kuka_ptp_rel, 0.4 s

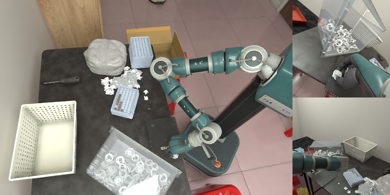R joints 49 57 -78 130 25 -103 115, 417 -208 33, 0 0 -100, 70 -71 0, 15, tips 14 30 125, 24 60 126, 7 59 125, -10 41 59, -21 40 53. Torso joints 611. Camera 731 -259 949, -45 -21 -87, -56 82 10

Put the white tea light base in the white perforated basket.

PTP_REL {A1 0.94, A2 0.38, A3 1.18, A4 1.27, A5 1.56, A6 -1.39, A7 -0.59}
GRIP(0.1)
SET_ring({ring_x 0.0, ring_y 0.7, ring_z -1.4})
SET_little({little_x -0.3, little_y 0.8, little_z -1.8})
